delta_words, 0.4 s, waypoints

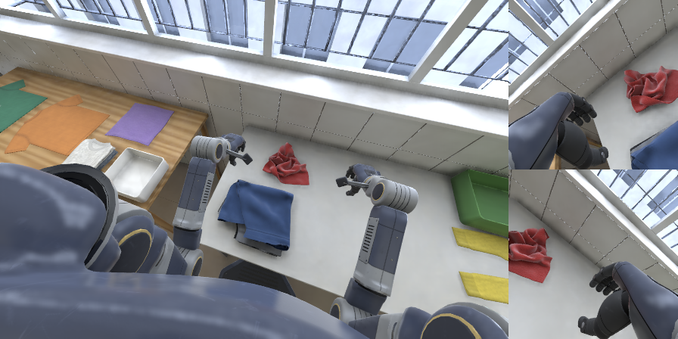R 337 597 298, 2 100 8, 27 -9 96, 52, tips 15 13 124, 21 81 126, 4 81 126, -12 81 122, -27 83 109. L -65 596 420, 3 100 8, -35 9 -93, 52, tips 15 -13 124, 21 -81 125, 4 -80 125, -12 -81 121, -27 -83 109. Base. Head 17 59. Camera 1619, 0 86 52, 100 0 0

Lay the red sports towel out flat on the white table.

R left 10 down 16 away 18 ccw 6 close 5t500501500i500498500m500498500r500495500l500496500 L right 13 down 18 away 11 cw 6 close 5t500499500i500501501m500502500r500505500l500505500 B500500500
